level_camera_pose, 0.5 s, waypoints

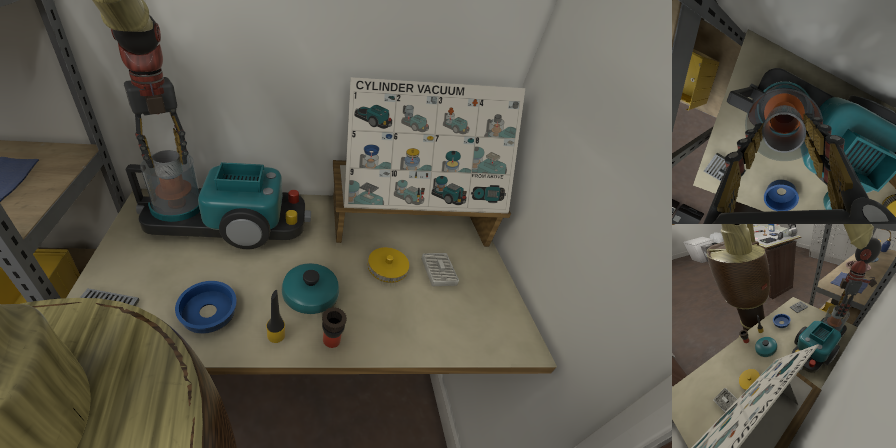R -375 503 796, -1 100 -1, 86 1 52, 60. Camera 703, 5 65 76, 100 -8 0
R406626449499600499586501552060

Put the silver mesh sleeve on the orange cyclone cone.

R406633449499600499586501551051
